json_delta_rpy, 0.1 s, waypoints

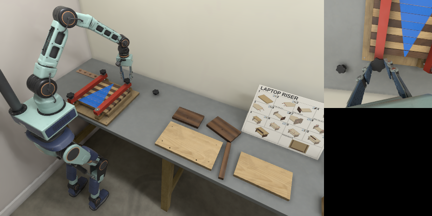R 518 -154 125, 0 0 -100, -38 92 0, 42. Base. Camera -432 -949 991, 64 35 -68, 49 -87 2

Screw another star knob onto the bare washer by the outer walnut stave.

{"arm": {"position": {"x": -1.1, "y": 0.0, "z": 0.3}, "rotation": {"roll": -0.2, "pitch": 0.4, "yaw": -1.5}, "grip": 0.23}, "base": {"forward": -0.4, "left": -0.2, "turn_left": 0.0}}
